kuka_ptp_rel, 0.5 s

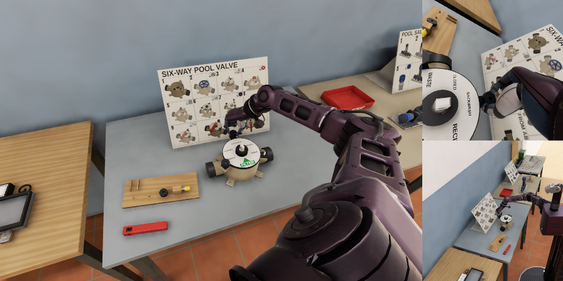R joints 25 71 -34 78 98 -50 -41, 474 -426 928, 0 -1 -100, 87 49 -1, 11, tips 12 22 104, 12 55 106, 6 38 52, -9 36 47, -18 35 43. Torso joints 743. Base. Camera 113 -52 1462, 53 -40 -75, -61 -79 0

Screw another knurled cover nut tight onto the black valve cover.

PTP_REL {A1 0.07, A2 0.00, A3 -0.04, A4 0.19, A5 -0.17, A6 0.00, A7 0.28}
GRIP(20.2)
SET_thumb({thumb_x -1.6, thumb_y -19.1, thumb_z 4.0})
SET_index({index_x -2.2, index_y 20.3, index_z 4.5})
